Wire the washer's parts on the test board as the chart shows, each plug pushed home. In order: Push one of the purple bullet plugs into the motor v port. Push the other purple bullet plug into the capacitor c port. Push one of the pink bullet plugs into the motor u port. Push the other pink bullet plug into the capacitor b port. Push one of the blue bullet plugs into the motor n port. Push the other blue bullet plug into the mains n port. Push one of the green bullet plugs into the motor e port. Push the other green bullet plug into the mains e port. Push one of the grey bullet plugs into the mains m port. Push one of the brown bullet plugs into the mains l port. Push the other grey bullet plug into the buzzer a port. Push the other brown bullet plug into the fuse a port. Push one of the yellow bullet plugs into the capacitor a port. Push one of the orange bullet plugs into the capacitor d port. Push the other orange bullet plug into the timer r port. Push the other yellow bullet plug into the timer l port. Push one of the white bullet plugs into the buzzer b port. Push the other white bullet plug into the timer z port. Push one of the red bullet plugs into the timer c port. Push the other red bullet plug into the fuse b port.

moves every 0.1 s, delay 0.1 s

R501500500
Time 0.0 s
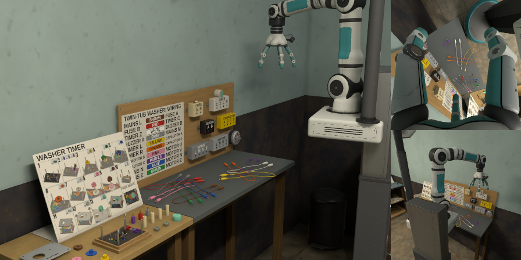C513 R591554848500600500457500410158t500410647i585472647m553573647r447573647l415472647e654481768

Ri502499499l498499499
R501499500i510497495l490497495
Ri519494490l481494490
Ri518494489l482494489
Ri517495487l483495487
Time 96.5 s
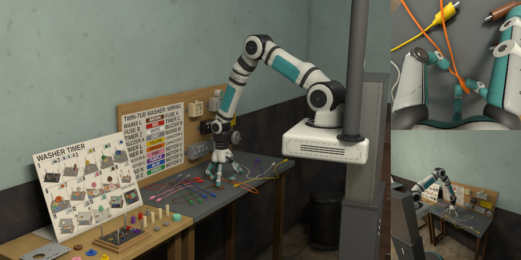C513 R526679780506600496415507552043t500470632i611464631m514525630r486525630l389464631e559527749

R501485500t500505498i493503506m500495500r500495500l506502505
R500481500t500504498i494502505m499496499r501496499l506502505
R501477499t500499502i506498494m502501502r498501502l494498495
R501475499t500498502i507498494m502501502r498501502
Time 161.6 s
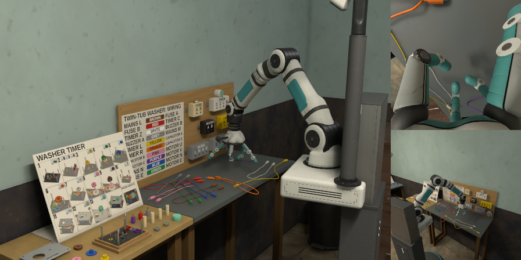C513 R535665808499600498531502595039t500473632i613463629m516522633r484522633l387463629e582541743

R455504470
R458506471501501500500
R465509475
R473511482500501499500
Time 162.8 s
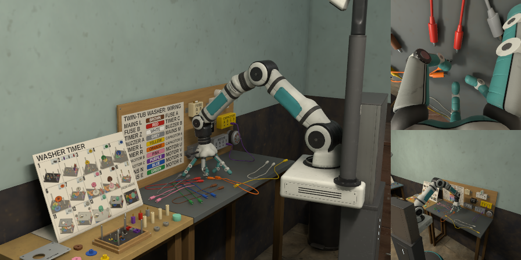C513 R510677791515599495534500594039t500473632i613463629m516522633r484522633l387463629e563553742

R506499498
R510499497
R513499496
R512499496
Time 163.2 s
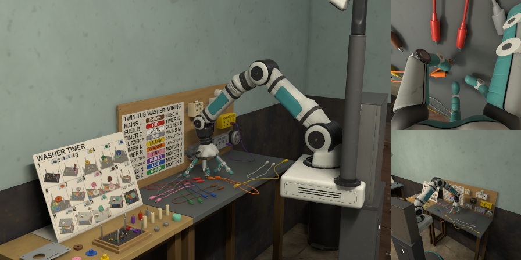C513 R512677790515599495534500594039t500473632i613463629m516522633r484522633l387463629e564552741

R507499497
R502498499
R499494500
R498489501500500501500
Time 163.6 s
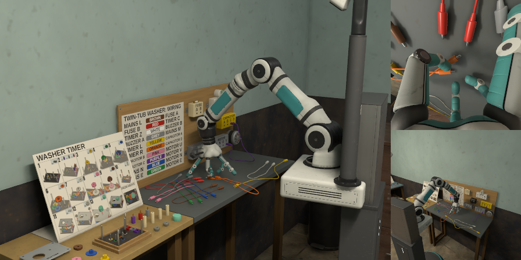C513 R515676789514599495534500594039t500473632i613463629m516522633r484522633l387463629e566550741

R499485501502500504500
R501484500503500508500
R502487499503500510500
R502492499503500509500
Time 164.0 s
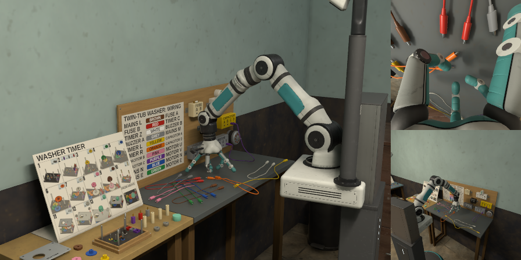C513 R515670790506600498534500594039t500473632i613463629m516522633r484522633l387463629e571543737

R501496500502500505500
hold
hold
hold
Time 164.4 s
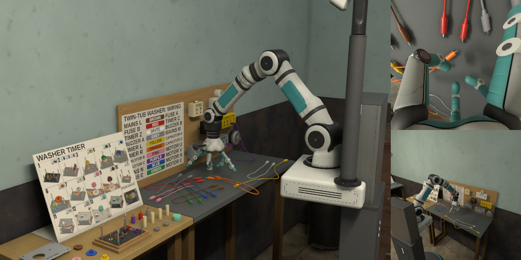C513 R514669790500600500534500594039t500473632i613463629m516522633r484522633l387463629e573542736

hold
hold
hold
R502500501
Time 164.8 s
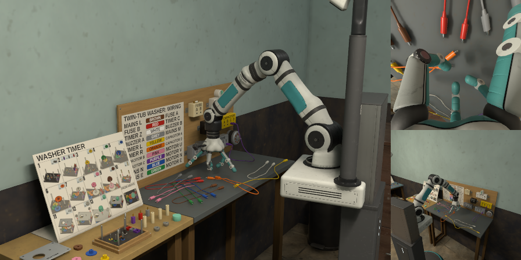C513 R514669790500600500534500594039t500473632i613463629m516522633r484522633l387463629e573542736

hold
R501499500
hold
hold
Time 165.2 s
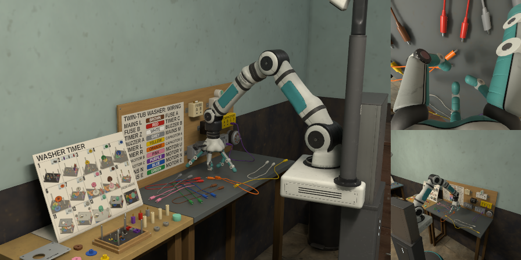C513 R515669790500600500534500594039t500473632i613463629m516522633r484522633l387463629e573542737

hold
hold
hold
hold
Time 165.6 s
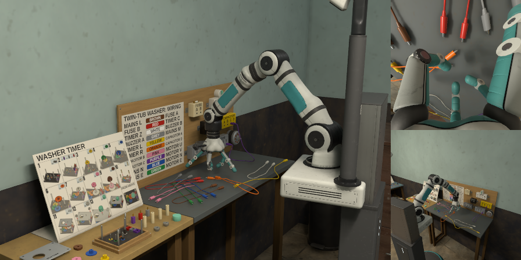C513 R515669790500600500534500594039t500473632i613463629m516522633r484522633l387463629e573542737

R491493494499497501500
R480487488498494501500
R469488484498491501500
R463493483497489501500
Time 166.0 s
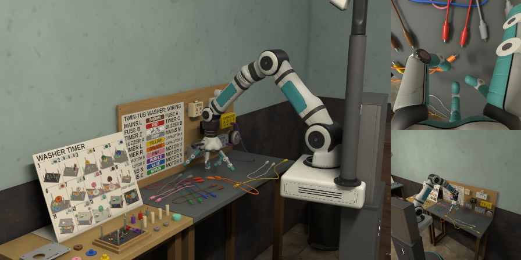C513 R509666787499600498528502596039t500473632i613463629m516522633r484522633l387463629e570542735

R460498486497490501500
R462503492497491501500
R469507499498494501500
R477508503499497501500
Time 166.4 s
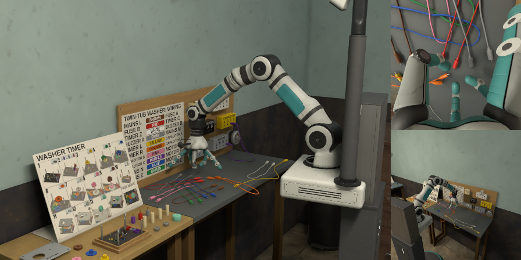C513 R493666781499600494515506599039t500473632i613463629m516522633r484522633l387463629e564548735

R489505503
R498501502
hold
R501499500
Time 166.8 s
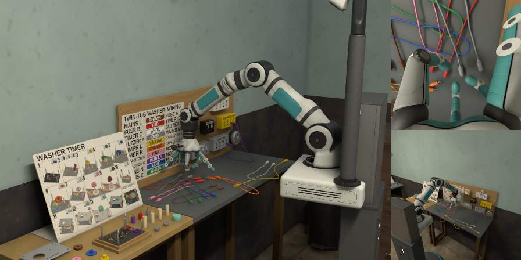C513 R487668782499600493512507599039t500473632i613463629m516522633r484522633l387463629e559553737

R501501500
R501507499
R502513499
R502518499
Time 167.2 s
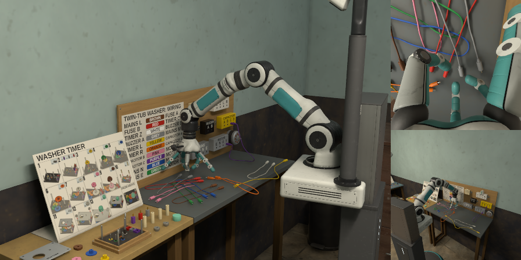C513 R487670782499600493512507599039t500473632i613463629m516522633r484522633l387463629e559554737

R502520499
R501517499500500500500
R501512499
R501506500
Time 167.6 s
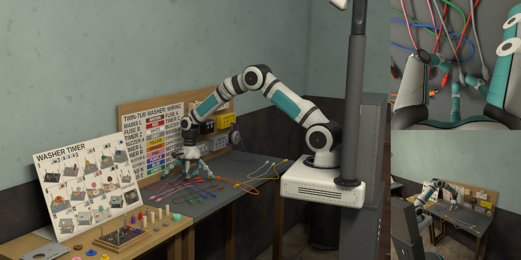C513 R487678782499600493512507599039t500473632i613463629m516522633r484522633l387463629e557557738

R501503500
hold
hold
Rt500502500m499499500r501499500
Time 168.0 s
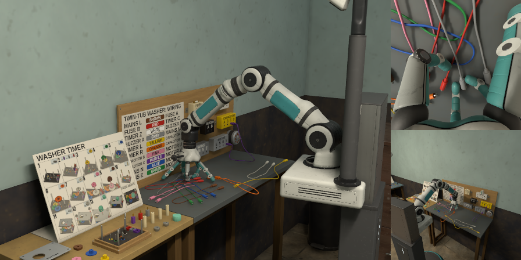C513 R487680782499600493512507599039t500473632i613463629m516522633r484522633l387463629e556558739

Rt500505500m497496500r503496500
Rt500509500m495493500r505493500
Rt500504500m497496500r503496500
Rt500504500m497496500r503496500
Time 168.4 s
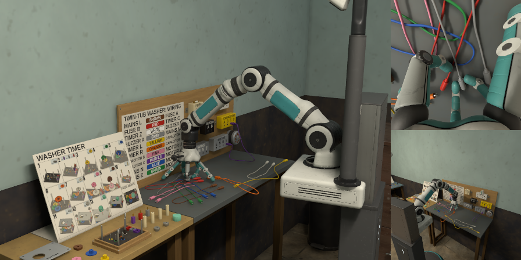C513 R487680782499600493512507599028t500479633i613463629m513518633r487518633l387463629e556558739

Rt500500499m499499499r501499499
Rt500503498i498501502m497498498r503497498l503501503
Rt500505497i494502505m496496497r504496497l506502505
Ri494502505m496496497r504496497l506502505
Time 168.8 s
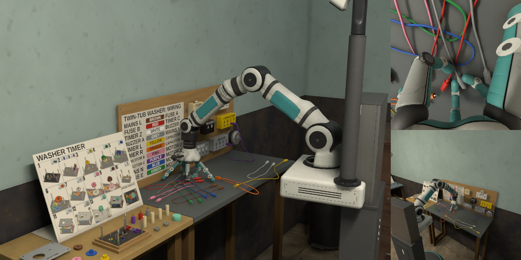C513 R487680782499600493512507599023t500481631i612464630m513516632r487516633l388464630e556558739

Ri494502505l506502505
Rt500502499i494502505m496497497r504497497l506502505
Ri494502505m496498498l506502505
Ri494502504l506502504
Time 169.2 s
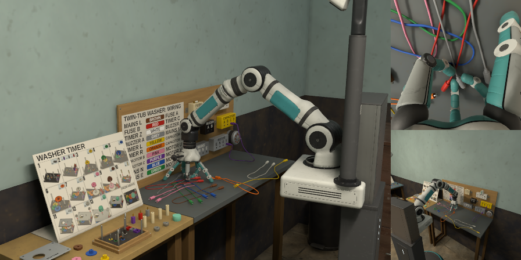C513 R487680782499600493512507599018t500485630i605466636m512513631r488513631l395466636e556558739

Ri494502504l506502504
Rt500501500i494502504l506502504
R501498500i493502504l506502504
R501496500t500501500i494502503l507502504
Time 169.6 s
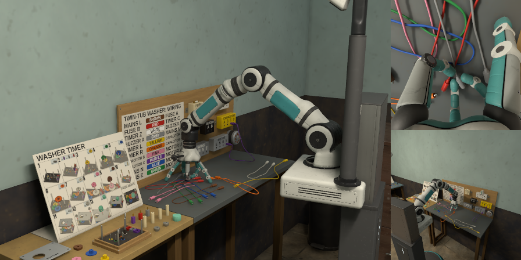C513 R487680782499600493512507599017t500486630i599468640m512513631r488512631l400467640e556558739

R501491500i495502503m495498498r505498498l505502503
R501485500i495502502l504502502
R501479500t500501499i495502502l504501502
R501477500
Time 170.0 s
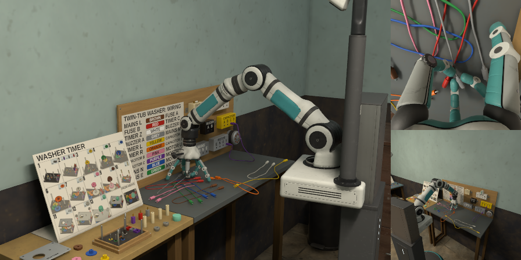C513 R487676782499600493512507599016t500486630i593470643m512512631r488512631l406469643e557556738

R501480500t500497503i518494489m497502501r502502501l485495490
R501485500t500496504m497502502r503503502
R501492500t500496504i516495489l487496491
Ri507498494m496501500r504502500l490497492
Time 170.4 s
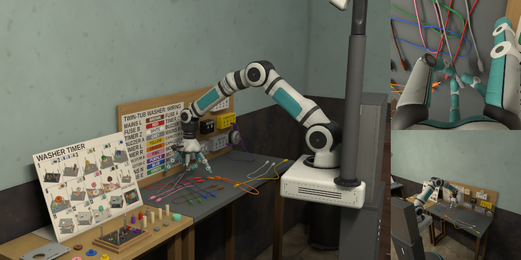C513 R487668782499600493512507599020t500483633i606466635m512514634r487514634l395466636e560552736

Rt500500499i504499496r505501499
Rt500501499i504499496m495500499r505500499
Rm494500498r505499498
hold
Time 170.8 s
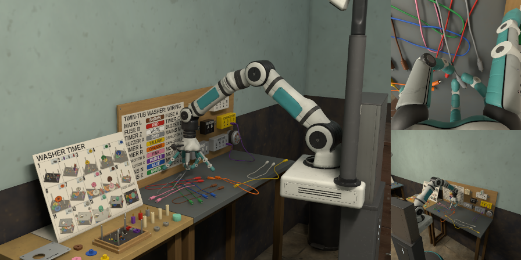C513 R487668782499600493512507599022t500482633i609465633m512515634r488516635l388463630e560552736

Rm494499497r506498497
R502496500500499500500m494499497
R505484500501495500500m493499497r506497496
R509470501503490500500m493499497r507497496
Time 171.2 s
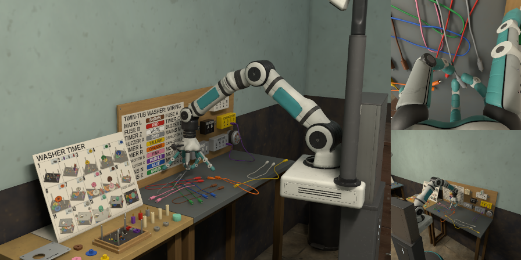C513 R488666782499600493511507599021t500483633i609465633m512515634r488516634l388463630e561551735

R512458502504485500500r507497496
R514450502506481500500m493499496r507497495
R514446503507479500500m492499496r508497495
R513446503508479501500t500501499
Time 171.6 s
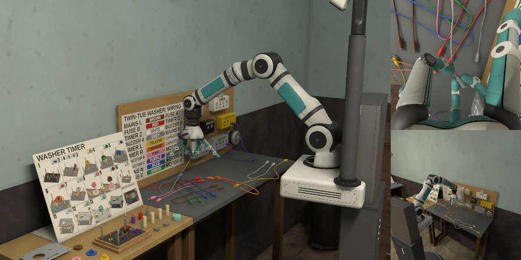C513 R493648783499600501486499599020t500483633i609465633m511514633r488515633l388463630e570539729

R512446503509479502500
R511445502509478503500m492499497r509497495
R509444502509479504500
R507443503509480505500m491499497
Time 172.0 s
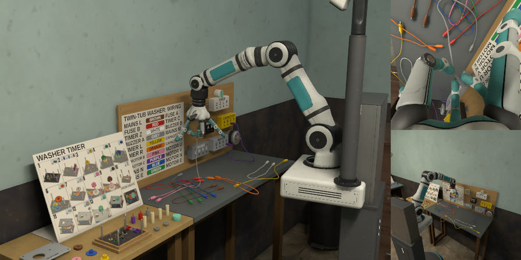C513 R496627784494599512459487590020t500483633i609465633m511514633r488514633l387463630e580531722

R505442503509482505500
R503442502509483506500r510497495
R500441501509485507500m491499496
R497440501508487508500
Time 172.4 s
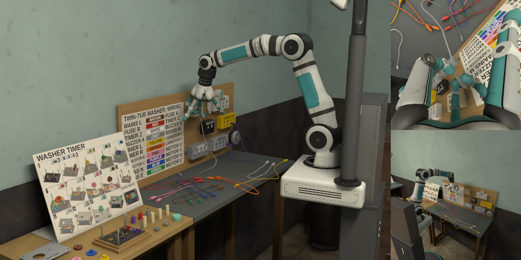C513 R498599786479595523435469570020t500483633i609465633m511514633r488514633l387463630e595523712

R494439502507488508500m490499496r511497494
R492439502507490508500
R491439502507492508500
R491439503506494508500
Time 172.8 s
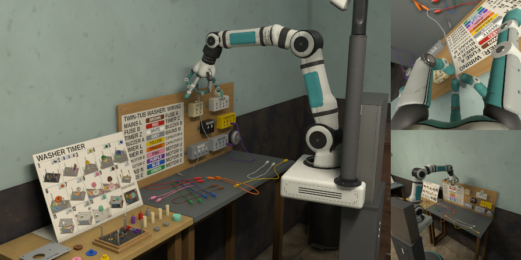C513 R494572787464589528430454554019t500483633i609465633m511514633r488514633l387463630e599522709

R492442503504497506500m489500496r512496494
R494448503503498505500
R498457502
R501467501
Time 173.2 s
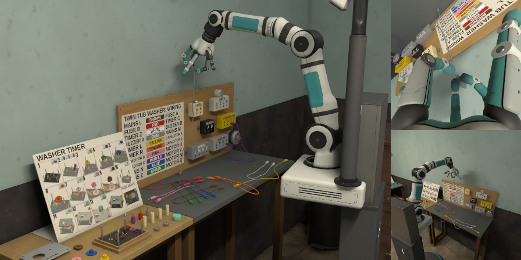C513 R490550788455584531431446548019t500483633i609465633m511514633r489514633l387463630e598522710

R502482501r512497493
R502494501m488500495
R502499500r513497493
hold
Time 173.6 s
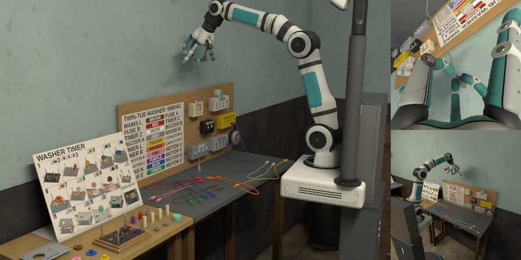C513 R490542788455583531431445547019t500483633i609465633m511514633r489514633l387463630e596523711

Rr513497493
hold
Rm487500495
hold
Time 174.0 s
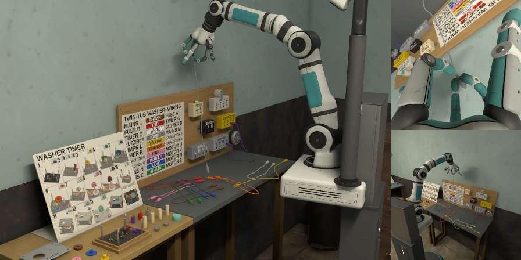C513 R490542788455583531431445547019t500483633i609465633m511514633r489514633l387463630e596523711

Rr514497492
hold
Rt500501500
Rm486500495
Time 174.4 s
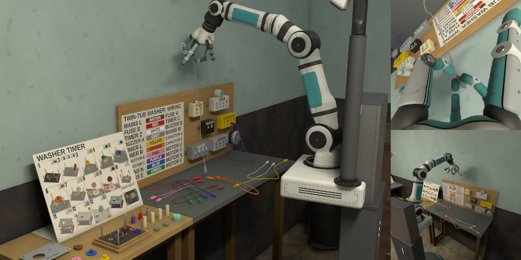C513 R490542788455583531431445547019t500483633i609465633m511514633r489514633l387463630e596523711

hold
Rr515497492
Rm486500494
hold
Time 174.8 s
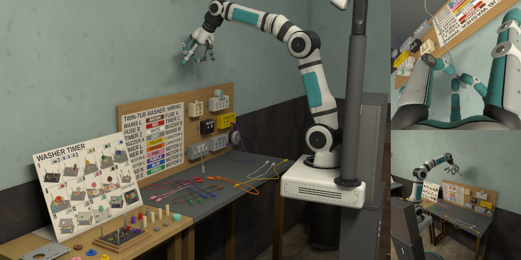C513 R490542788455583531431445547019t500483633i609465633m511514633r489514633l387463630e596523711

hold
Rm485500494
hold
Rt500501499r515497491
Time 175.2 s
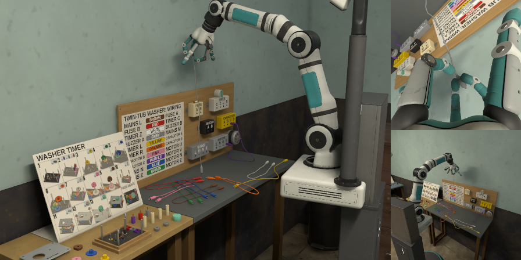C513 R490542788455583531431445547019t500483633i609465633m511514633r489514633l387463630e596523711

R505499500
R510499500r516497491
R516499499t500500499
R521499499500499500500m484499493
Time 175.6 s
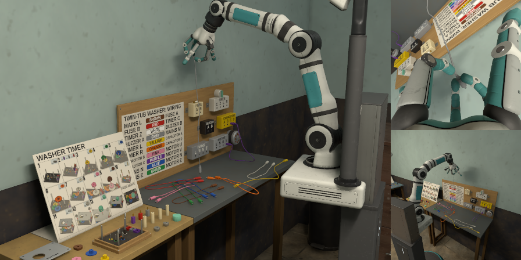C513 R492542788455583531431445547019t500483633i609465633m511514633r489514633l387463630e598522710

R525499498499498500500
R527498498
R529498499499499499500
R529499498
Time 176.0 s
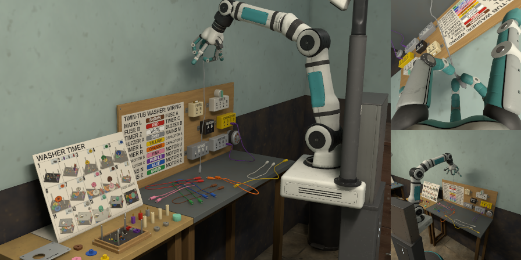C513 R503542787454584530431445546019t500483632i609465633m511514633r489514633l387463630e607520705

R530500498500499498500t500501500
R532500498500498498500m483499493r517498491
R531501499499498499500
R530503499
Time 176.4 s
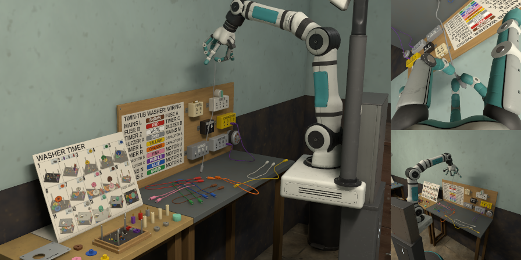C513 R514542786455584529429446545019t500483632i609465633m511514633r489514633l387463630e612519701

R528507499499499499500
R527510498m483499492
R525513499499499499500
R523514499
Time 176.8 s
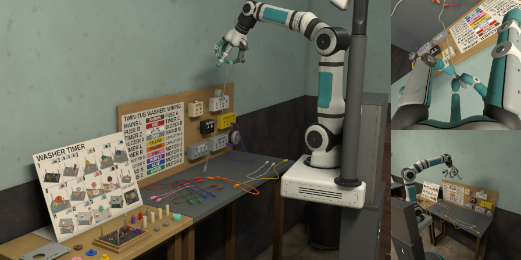C513 R528546786455585527427447544019t500483633i609465633m511514633r489514633l387463630e619519693

R517515501500499499500m482499492r517497490
R513516503
R510515509500500499500
R509515514500501499500
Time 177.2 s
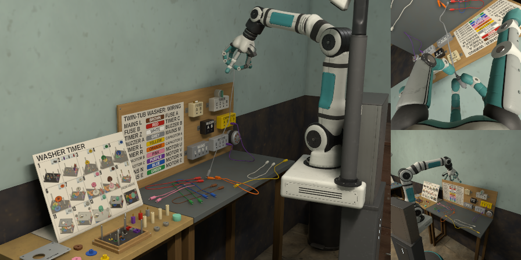C513 R535552787455585526426448543019t500483633i609465633m511514633r489514633l387463630e621520690

R510517520r518497490
R512519524500501500500m482499491
R514521527499502500500
R516524530499502499500
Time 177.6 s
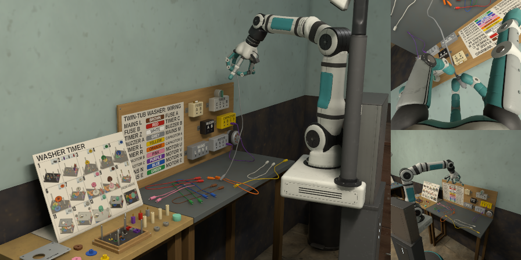C513 R539560796456586527427449545019t500483633i609465633m511514633r489514633l387463630e618519693

R517526532m481500491
R516529533500502499500
R517531533
R517531532500502499500
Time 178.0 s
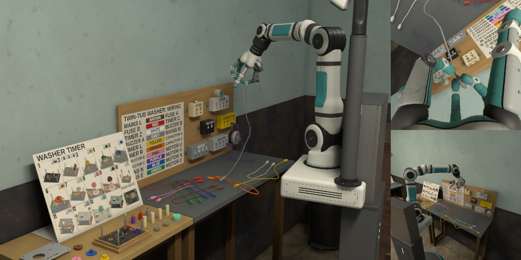C513 R545571808458587526427450547019t500483633i609465633m511514633r489514633l387463630e615519699

R517531531
R515530529r519497490
R513528526500501499500m481499491
R512525523500502499500
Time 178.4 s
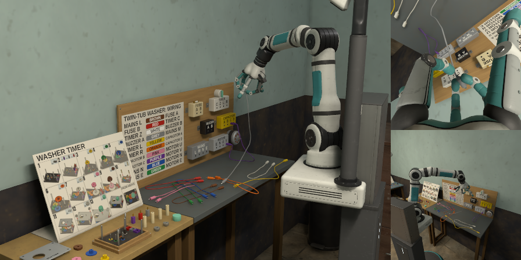C513 R553586823459587527427451548019t500483633i609465633m511514633r489514633l387463630e611521712

R510520518r519497489
R508515512
R505508507t500500501
R503503503t500500501
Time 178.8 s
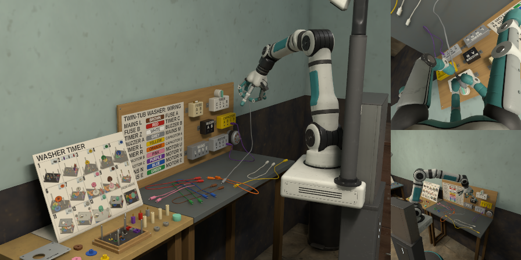C513 R556595831460587527428452549019t500483633i609465633m511514633r489514633l387463630e610522718

Rt500500499
Rt500500499
Rm480499490
Rr520497488
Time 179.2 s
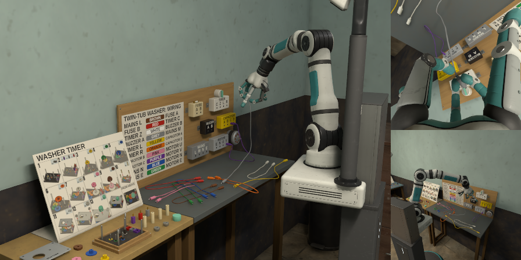C513 R557595831460587527428451549019t500483632i609465633m511514633r489514633l387463630e610522718

hold
R500500499
R500503499e500504500
R501510499e500511500
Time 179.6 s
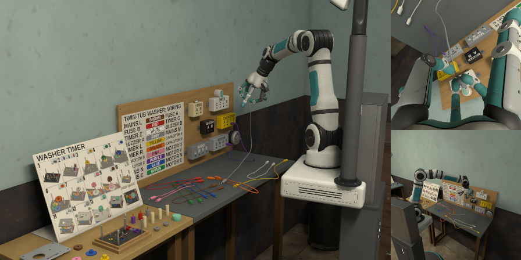C513 R556595831460587527428451549019t500483632i609465633m511514633r489514633l387463630e610522718

R501517500e500518500
R501522500e500521501
R500525500e500521501
R500523499e500520500
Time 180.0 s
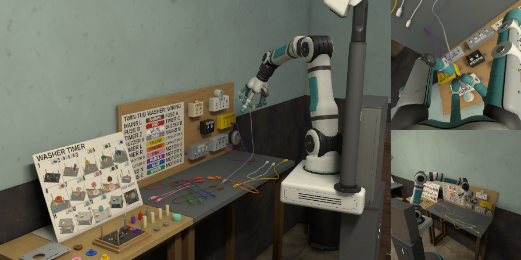C513 R557604831460587527428452550019t500483632i609465633m511514633r489514633l387463630e610531718

R500520499m479499490e500520500
R501519499r521497488e500520500
R501518499e500520500
R501518500e500520500
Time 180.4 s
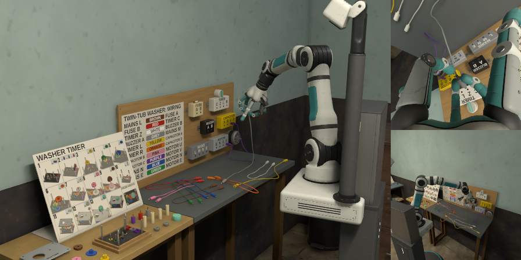C513 R556613831460587527428452549019t500483632i609465633m511514633r489514633l387463630e610538718

R501518500e500520500
R501519499e500520500
R500516499e500520499
R500509499e500517499
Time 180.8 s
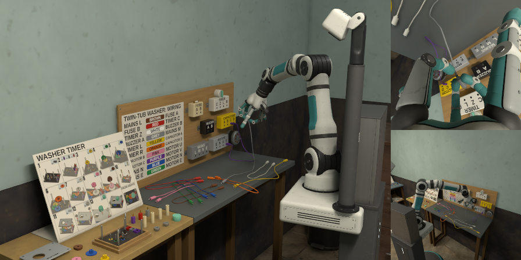C513 R557622831460587527428452550019t500483632i609465633m511514633r489514633l387463630e610548718

Rt500501500m479499489
hold
hold
Rr521497487
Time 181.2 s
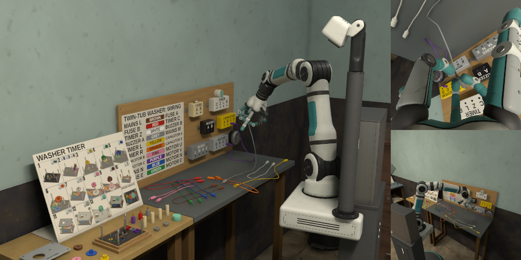C513 R556623831460587527428451549019t500483633i609465633m511514633r489514633l387463630e610551718

hold
Rm478499489r522497487
hold
hold
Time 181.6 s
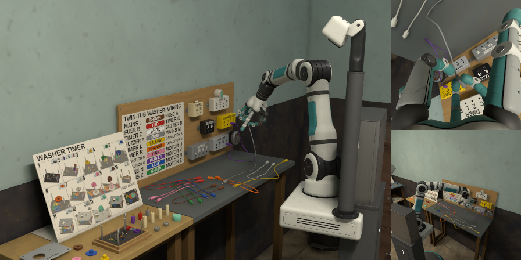C513 R556623831460587527428452549019t500483633i609465633m511514633r489514633l387463630e610550718

hold
R491510498
R479520497501501501500t500499500
R469528499502501502500
